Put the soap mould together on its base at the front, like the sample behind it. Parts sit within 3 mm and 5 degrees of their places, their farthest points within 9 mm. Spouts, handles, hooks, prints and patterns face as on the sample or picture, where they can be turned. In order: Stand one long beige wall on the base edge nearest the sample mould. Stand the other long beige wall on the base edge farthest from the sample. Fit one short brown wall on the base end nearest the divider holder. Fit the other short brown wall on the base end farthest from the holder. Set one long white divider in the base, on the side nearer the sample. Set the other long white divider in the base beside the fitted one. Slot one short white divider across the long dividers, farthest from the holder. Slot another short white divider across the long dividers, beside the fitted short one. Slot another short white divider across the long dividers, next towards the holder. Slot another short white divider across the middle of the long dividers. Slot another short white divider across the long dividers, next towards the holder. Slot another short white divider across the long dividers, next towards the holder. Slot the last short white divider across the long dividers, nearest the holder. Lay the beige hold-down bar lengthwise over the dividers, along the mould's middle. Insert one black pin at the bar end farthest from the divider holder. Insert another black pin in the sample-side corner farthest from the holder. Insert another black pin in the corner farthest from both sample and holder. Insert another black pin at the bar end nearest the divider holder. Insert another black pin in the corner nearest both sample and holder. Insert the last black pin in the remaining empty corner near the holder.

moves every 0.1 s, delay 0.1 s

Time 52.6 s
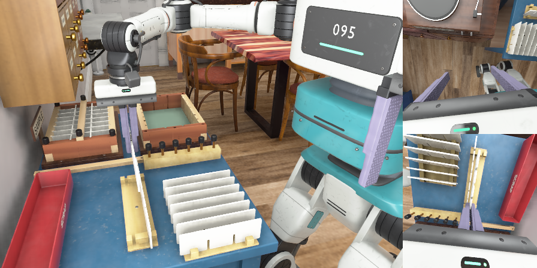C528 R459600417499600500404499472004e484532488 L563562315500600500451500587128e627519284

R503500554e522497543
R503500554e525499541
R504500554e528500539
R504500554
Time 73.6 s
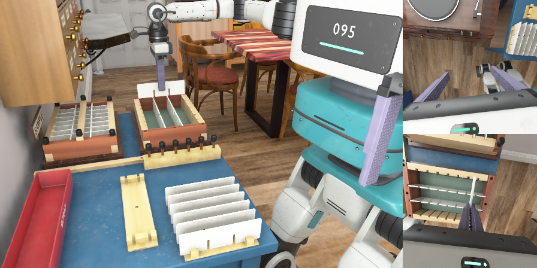C528 R463603527501600499472501596003e537533539 L563562315500600500451500587128e627519284

R499506503
hold
R500500499501500500500
hold
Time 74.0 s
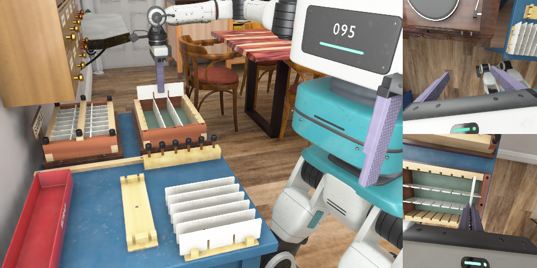C528 R462605530500600500472500596003e536532539 L563562315500600500451500587128e627519284

R500500500
hold
hold
R501502499
R501504499
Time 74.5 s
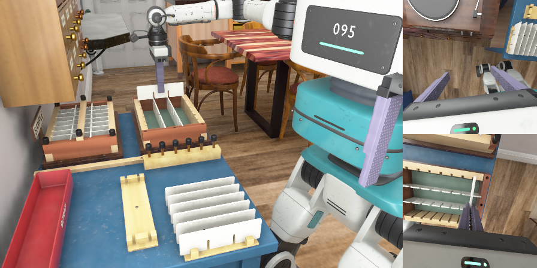C528 R462606530500600500472500596003e536532539 L563562315500600500451500587128e627519284

R500506500
R500507500
R500508500
R500510500
